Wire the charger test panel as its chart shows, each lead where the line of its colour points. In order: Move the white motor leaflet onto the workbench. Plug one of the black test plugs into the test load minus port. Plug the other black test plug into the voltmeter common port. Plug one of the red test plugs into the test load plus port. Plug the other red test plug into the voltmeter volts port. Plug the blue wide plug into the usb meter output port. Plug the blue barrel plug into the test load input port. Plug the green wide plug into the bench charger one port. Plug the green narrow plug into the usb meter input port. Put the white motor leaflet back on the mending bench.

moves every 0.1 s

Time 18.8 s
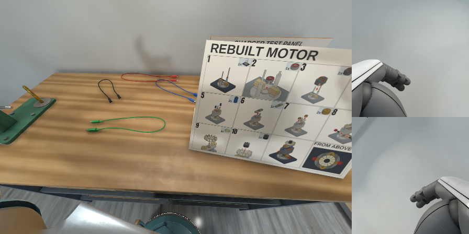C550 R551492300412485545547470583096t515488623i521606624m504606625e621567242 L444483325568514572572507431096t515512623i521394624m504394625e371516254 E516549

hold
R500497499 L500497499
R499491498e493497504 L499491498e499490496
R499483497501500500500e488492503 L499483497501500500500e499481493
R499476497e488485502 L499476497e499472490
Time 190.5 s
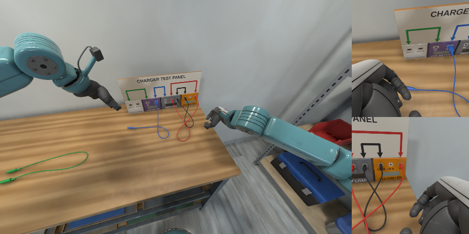C543 R535597346447582521537500593011t517528606i517565608m507543574e613572275 L451568334558581493551458425011t517472607i518435608m506456574e380536273 E500543

B498563548
B499560546
B499555542
B499549537
B499540530
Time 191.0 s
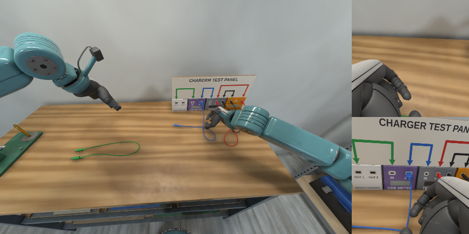C543 R535597346447582521537500593011t517528606i517565608m507543574e610572276 L451568334558581493551458425011t517472607i518435608m506456574e377536271 E500543

B500530523
B500519515
B500508506
hold
hold
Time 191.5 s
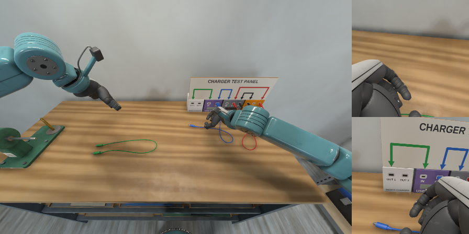C543 R535597346447582521537500593011t517528606i517565608m507543574e613572275 L451568334558581493551458425012t517472607i518435608m506456574e380536273 E500543

hold
hold
hold
hold
R495507506500499500500
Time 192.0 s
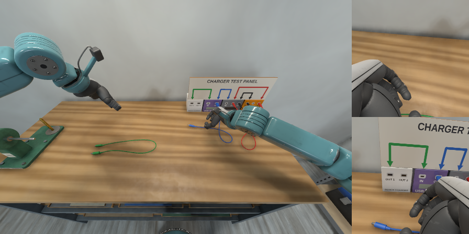C543 R535597346447582521537500593011t517528606i517565608m507543574e613572275 L451568334558581493551458425012t517472607i518435608m506456574e380536273 E500543

R490516512500498500500
R485524517500498500500
R482528521500497500500
R481529521500497500500
R483528519500498500500
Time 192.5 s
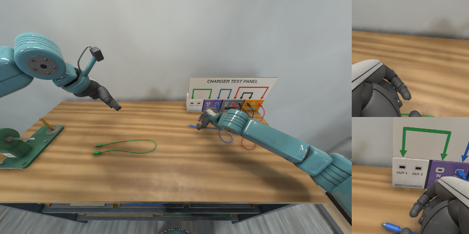C543 R527609355446582518532501595011t517528606i517565608m507543574e604578280 L451568334558581493551458425012t517472607i518435608m506456574e380536273 E500543

R488524513501499500500
R492520508501499500500
R495516504e494504501
R496512501
R498506500
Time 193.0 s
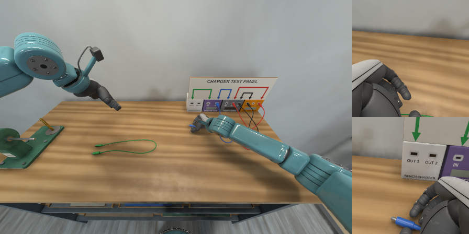C543 R523619359445582518531500595011t517528606i517565608m507543574e599582281 L451568334558581493551458425012t517472607i518435608m506456574e380536273 E500543

hold
R500502500
hold
Rt500503500i500497500
Rt500505500i500495500
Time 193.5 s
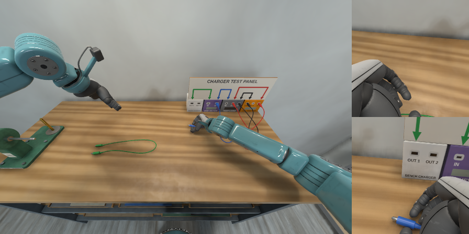C543 R523619360445582518531500595011t517529606i518565608m507543574e599582281 L451568334558581493551458425012t517472607i518435608m506456574e380536273 E500543

Ri501495500
Ri501495500
Rt500502500i501495500
Rt500502500i501495500
Rt499502500i500495500
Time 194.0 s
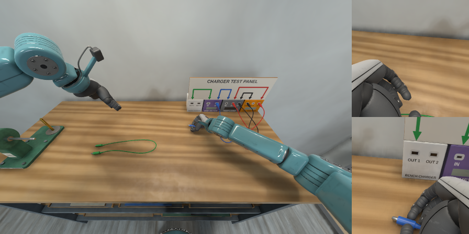C543 R523619360445582518531500595002t518534606i519557608m507543574e599582281 L451568334558581493551458425012t517472607i518435608m506456574e380536273 E500543

Rt500500499i500499499
Rt500504498i501496497m500500499
Rt500508497i501493496m500500497
Rt500509496i501492496
Rm500500497
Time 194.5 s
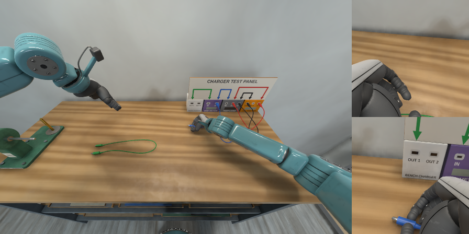C543 R523619359445582518531500595000t518535606i519555607m507544572e599582281 L451568334558581493551458425012t517472607i518435608m506456574e380536273 E500543

Ri502492496m500500497
Rm500500497
Rm500500497
hold
R501499500i500491495m500500497 L501500501500501500500
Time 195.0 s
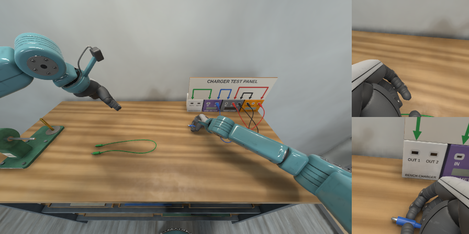C543 R523619359445582518531500595000t518535606i520555608m507544567e599582281 L451568334558581493551458425012t517472607i518435608m506456574e380536273 E500543

R500489500 L507501505502504502500
R500477501500501500500t501506497i501493496m500500497 L512502508504506503500
R503464502501505500500t501504498i501495497m500501498 L515502510505508504500
R507457502501509500500t501503499i501496498e503486508 L516502511506509504500
R512458502502513500500t500503499e502486508 L520502513507511505500
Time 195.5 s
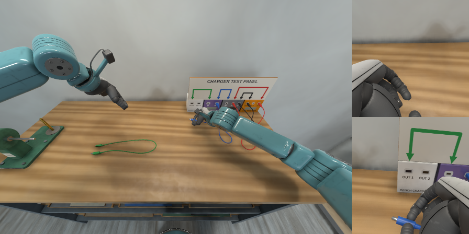C543 R524606360447582522537499593000t518535606i519555608m507544563e599578284 L456569338552585493543466417011t517472607i518435608m506456574e384536278 E500543

R517466503502517499500e500490506 L522503515508512505500
R522481503502519499500t500504498e500497503 L523504516509513505500
R525492503503519499500t501505498i501495498e500501500 L523504516509514505500
R527499503503519499500t501506497i501494497 L523503515509513505500
R527502503502519499500t500504498i500496498 L523503515509513504500
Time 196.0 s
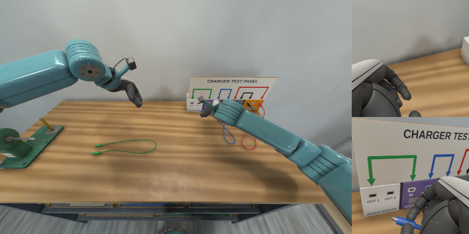C543 R536596362459581542566494575000t518535606i519555608m507545563e600576284 L468570346542591495524483404011t517472607i518435608m506456574e392536286 E500543

R526503503502519498500 L523504515510513503500
R526503503502519498500 L522504515510513503500
R526503504502519498500 L522503515510514502500
R526503504502519498500e495500503 L522503515509514502500
R526502504502519498500 L522503515509513502500
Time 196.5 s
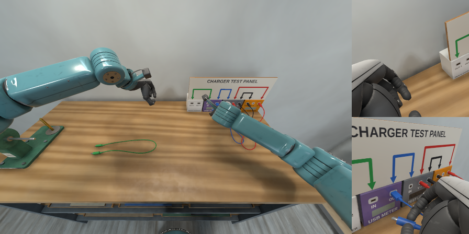C543 R551597365478580556587490548000t518535606i519555608m507545563e598578285 L480573355536593500499501400011t517472607i518435608m506456574e400539292 E500543

R526502504501519498500 L522503515510513501500
R526503503501519498500 L522504514510514501500e510504506
R526503504501519497500 L521504514510514500500
R526502505501519497500 L521503515510513500500
R525503506501519497500 L521503515510513500500
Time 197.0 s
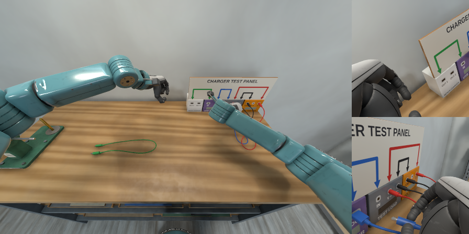C543 R566598367502579561598486515000t518535606i519555608m507545563e594579287 L491574363536593508474518405011t517472607i518435608m506456574e407542296 E500543

R522505512501517498500 L521503514509513499500
R518507518501514498500 L519504513509513499500
R511508522500508499500e484493511 L516503512508511499500
R504508522500503499500e486492510 L513502510506509499500
R501507520t501505498i501495497 L511502508505507499500
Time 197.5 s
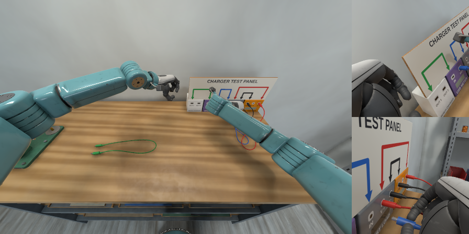C543 R575602376517578560598483494000t518535606i519555608m507545563e585576292 L501576370539591514455532416011t517472607i518435608m506456574e414545299 E500543

R500506517t501506497 L510502507504506498500
R500503510t501505498 L506501505503504499500
Rt500503499i501496498
hold
hold
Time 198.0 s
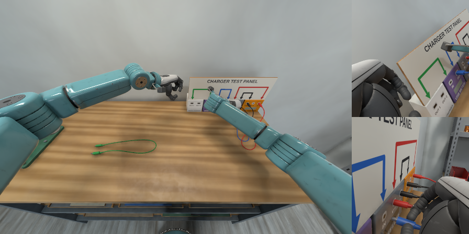C543 R575604381517578560598483494000t518534606i519555608m507545563e582575294 L504576372541590515450536421011t517472607i518435608m506456574e416546300 E500543

Rt500504498
hold
R501500500
hold
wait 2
R499499501500499500500
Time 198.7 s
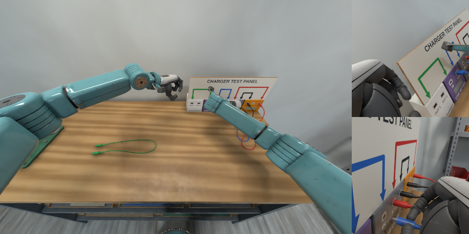C543 R575604381517578560598483494000t518534606i519555608m507545563e582575294 L504576372541590515451536421011t517472607i518435608m506456574e416546300 E500543

R499499504500498500500
R499499506
R499499506
R500499506
R500500506
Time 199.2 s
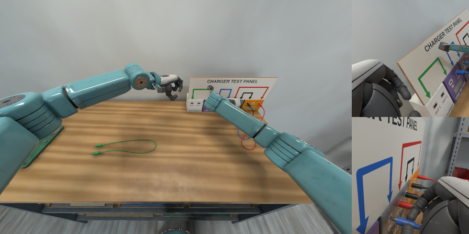C543 R575603384516578560598483496000t518534606i519555608m507545563e581574295 L504576372541590515451536421011t517472607i518435608m506456574e416546300 E500543

hold
hold
Rt502504498i501495497
Rt502505498
Rt502507497i501493496
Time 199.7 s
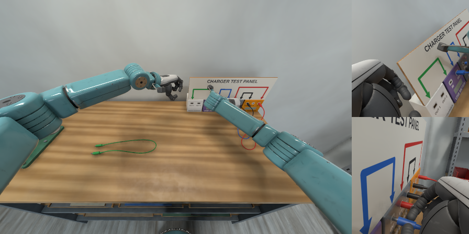C543 R575604384516578560598483496000t518534606i519555608m507545563e580574295 L504576372541590515451536421011t517472607i518435608m506456574e416546300 E500543

R500500499
R500500498t501508496i501492495
R500500497t501507497i501493496m500501499
R500500496t501504498i501496497
Ri501497498
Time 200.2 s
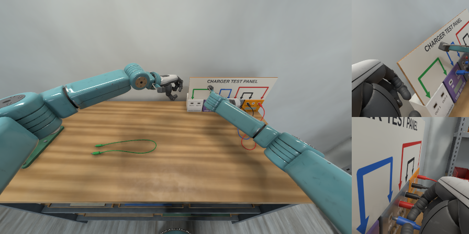C543 R575603383516578561598483496001t518535606i519555608m507545563e581575294 L504576372541590515451536421011t517472607i518435608m506456574e416546300 E500543

Rt500503499m500500501
hold
hold
hold
R500501501
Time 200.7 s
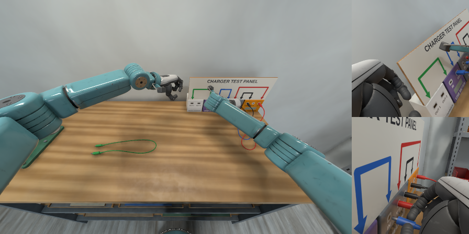C543 R575604383516578561598483496001t518534606i519555608m507545563e581575294 L504576372541590515451536421011t517472607i518435608m506456574e416546300 E500543

R500502502
R500501503
R500500504
R500499504
hold
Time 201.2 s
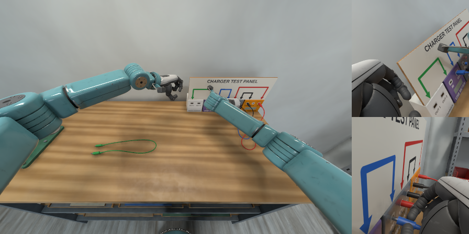C543 R575604384516578560598482496001t518535606i519555608m507545563e580574295 L504576372541590515451536421011t517472607i518435608m506456574e416546300 E500543

R500500502t501504498i500496498
Rt501505498i500495497
Rt501506498i501494497
Rt501506497i501493496m500500499
Rt502508497i502492496
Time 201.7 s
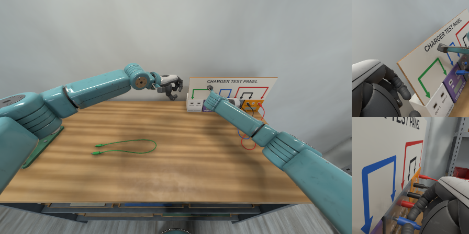C543 R574604385516578561598483496000t518535606i519555608m507545563e580574295 L504576372541590515451536421011t517472607i518435608m506456574e416546300 E500543

R500500499t502508496i502492495
R500500497
R500500497t501508496i501491495
R500500497t500505497i500494496
Rt500503499i499496498
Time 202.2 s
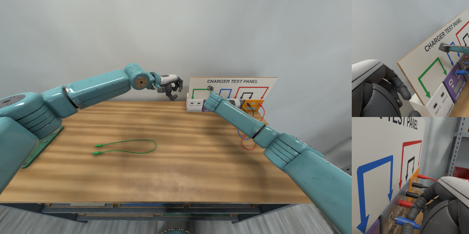C543 R574604383516578561598483496001t518535606i519555608m507545563e581575294 L504576372541590515451536421011t517472607i518435608m506456574e416546300 E500543

Ri500496498
Rm500500501
hold
hold
R500500502
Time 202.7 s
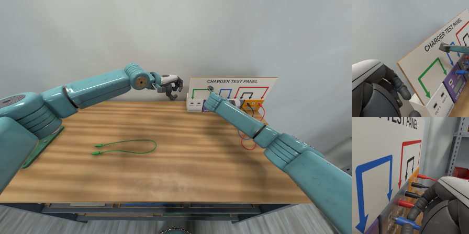C543 R575604383516578561598483496001t518534606i519555608m507545563e581575294 L504576372541590515451536421011t517472607i518435608m506456574e416546300 E500543

R500500503
R500499504
R500499504
hold
Rt501504498
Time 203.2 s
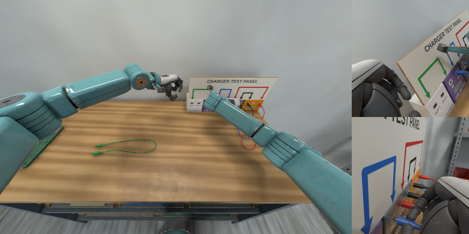C543 R575604385516578560598482496001t518535606i519555608m507545563e579574295 L504576372541590515451536421011t517472607i518435608m506456574e416546300 E500543

Rt501505498i501495497
Ri501494497
Rt502509496i502491495
R500499501500497500500t503517490i504484489m500499501
R501498502500495500500t504526482i505477480
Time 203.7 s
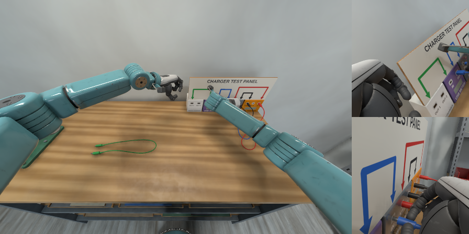C543 R575604385516578561598482497000t518535606i519555608m507545564e580575295 L504576372541590515451536421011t517472607i518435608m506456574e416546300 E500543

R500498503t504527480i506475478
R499499504t505528480i507474478m500500499
R499499505
R498499507i507474477
R498499507
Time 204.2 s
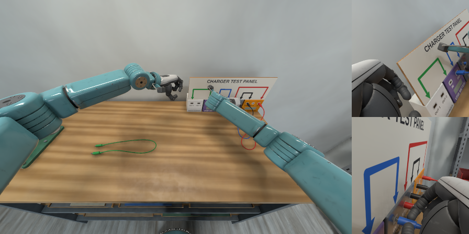C543 R575604386514578561598482500000t517536606i518556609m507545563e581574295 L504576372541590515451536421011t517472607i518435608m506456574e416546300 E500543

R498498507
R498498508
R498498508
R498498506500499500500
hold
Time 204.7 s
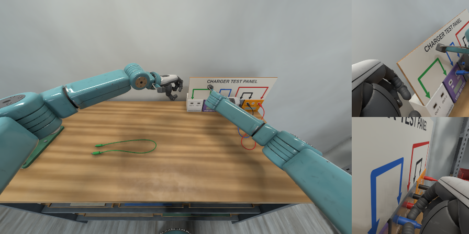C543 R575604387514578560598482500000t517537606i518556609m507545563e579574295 L504576372541590515451536421011t517472607i518435608m506456574e416546300 E500543

hold
R499499503
R499499500
R500499499
R500499498
hold
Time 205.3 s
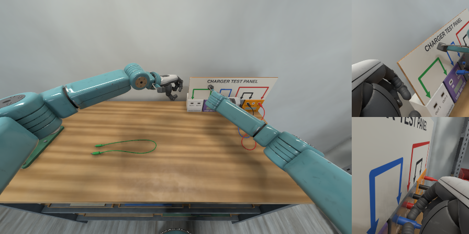C543 R575604386514578561598482501000t517536607i518556609m507545563e580574295 L504576372541590515451536421011t517472607i518435608m506456574e416546300 E500543

R499499498
hold
hold
R500499498
hold
